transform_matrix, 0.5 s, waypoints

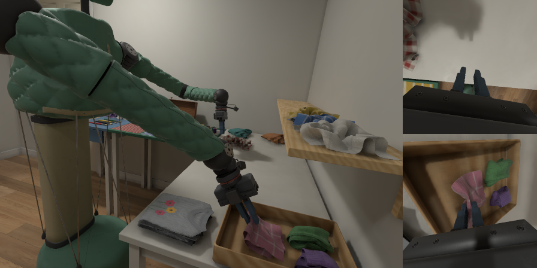R 928 -307 844, 56 0 -83, 83 0 56, 11. L 680 354 917, 17 -14 -98, -2 -99 14, 20. Base. Camera 931 -849 1213, -29 92 -25, 94 32 8
right matrix: -0.001 0.826 0.564 0.928 1.000 0.001 0.001 -0.307 0.000 0.564 -0.826 0.844; gripper: 0.011
left matrix: 0.985 -0.022 0.169 0.680 0.002 -0.990 -0.140 0.354 0.170 0.138 -0.976 0.917; gripper: 0.020
base: 0.000 0.000 0.000

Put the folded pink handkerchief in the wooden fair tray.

right matrix: -0.001 0.894 0.447 0.903 1.000 -0.001 0.004 -0.306 0.004 0.447 -0.894 0.813; gripper: 0.006
left matrix: 0.985 -0.022 0.170 0.680 0.002 -0.990 -0.140 0.355 0.171 0.139 -0.975 0.917
